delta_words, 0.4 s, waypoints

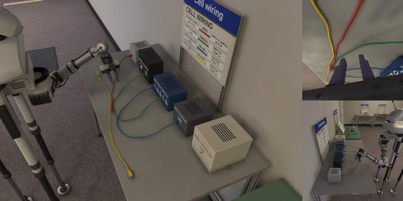R -225 927 1249, 31 86 -40, 78 1 62, 30. Base. Camera 999, 0 66 76, 100 0 0

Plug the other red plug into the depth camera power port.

R left 14 down 11 near 137 cw 27
